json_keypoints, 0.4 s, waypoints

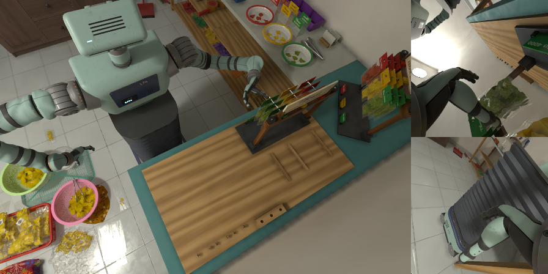R 63 -378 696, 1 0 -100, -50 87 -1, 81, tips 13 -10 103, 18 89 104, 3 90 105. L 350 460 975, 100 -3 -3, 3 100 0, 81, tips 13 12 102, 18 -92 103, 3 -92 104. Base. Camera 663 -43 1749, -33 24 -91, 51 86 4
{"right": {"points": [62.0, -377.9, 815.6, 88.4, -421.9, 696.0, 38.0, -334.8, 695.2], "thumb": [12.6, -10.3, 103.3], "index": [17.8, 89.0, 104.3], "middle": [3.4, 89.6, 105.3]}, "left": {"points": [230.0, 463.6, 978.7, 351.4, 510.2, 974.8, 348.3, 409.6, 974.9], "thumb": [12.6, 12.5, 102.2], "index": [17.9, -91.8, 102.9], "middle": [3.3, -92.1, 104.2]}, "base": [0.0, 0.0, 0.000]}

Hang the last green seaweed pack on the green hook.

{"right": {"points": [61.1, -378.2, 815.6, 87.6, -422.1, 696.0, 37.2, -335.0, 695.2]}, "left": {"points": [172.2, 466.3, 986.7, 293.7, 512.4, 983.4, 290.4, 412.3, 983.4], "thumb": [12.6, 12.4, 102.2], "index": [17.9, -91.7, 102.9], "middle": [3.4, -92.4, 104.2]}}
